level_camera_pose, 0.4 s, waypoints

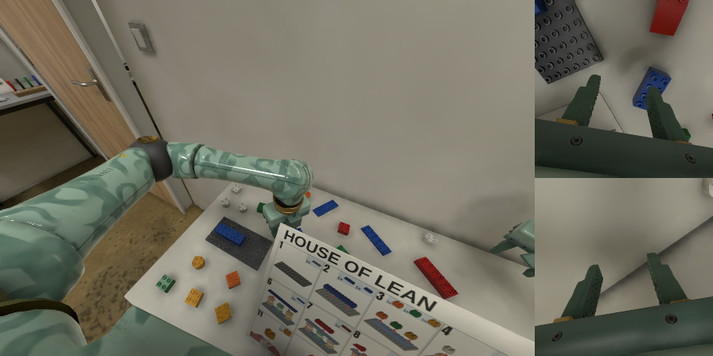R 601 451 162, 22 97 12, -50 1 87, 52. L 48 467 255, 1 100 0, 91 -1 42, 52. Base. Camera 1302, 0 71 70, 100 0 0
R650613290522597512450501587052 L512617314501600500591499542052 B500500500

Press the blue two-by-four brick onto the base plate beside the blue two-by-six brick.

R650613290521597512449501586052 L524623313501600501596499526052
